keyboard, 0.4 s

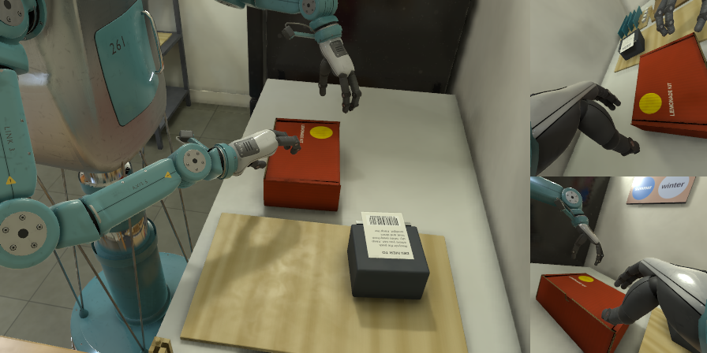R 17 556 759, 38 73 57, 83 -54 13, 53, tips 15 15 124, 21 78 125, 4 86 125. L 166 540 969, 0 100 0, -54 0 84, 77, tips 15 -1 125, 21 -93 126, 4 -93 125. Base. Camera 675, 0 63 78, 100 1 0

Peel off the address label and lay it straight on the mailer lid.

R> d14 r25 s47 k17 q11 j3 x5 index 0 -1 0 middle 0 -5 0 L> a11 r7 w81 q24
